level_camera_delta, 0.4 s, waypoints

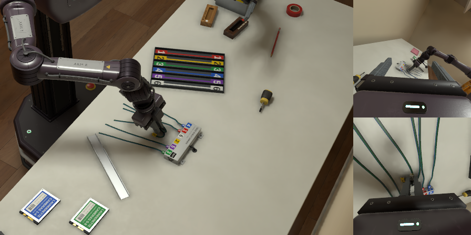R 40 1485 1208, 34 94 10, 52 -27 81, 9. L 262 1212 1502, -32 7 -95, -87 -42 26, 110. Camera 2309, 5 76 64, 100 -7 0

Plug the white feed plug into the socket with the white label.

R501490500491465498491 L500500500500500500500
